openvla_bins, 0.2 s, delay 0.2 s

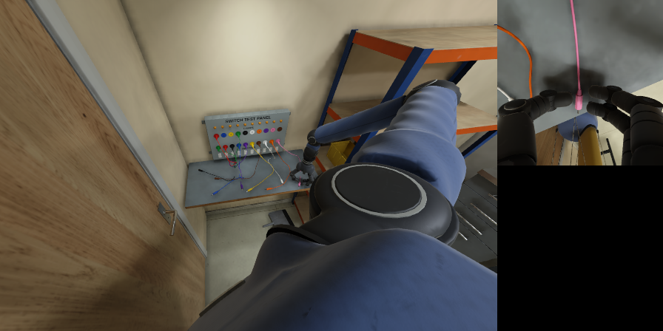R 351 111 1127, -3 73 68, 93 27 -26, 23, tips 0 -23 159, 15 22 160, -15 22 160. Base. Head -44 46. Camera 913, 0 -69 -73

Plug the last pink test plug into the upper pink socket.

128 128 129 128 128 128 22 128 128 128 128 127 128 128 127 128 128 128 128 128 128
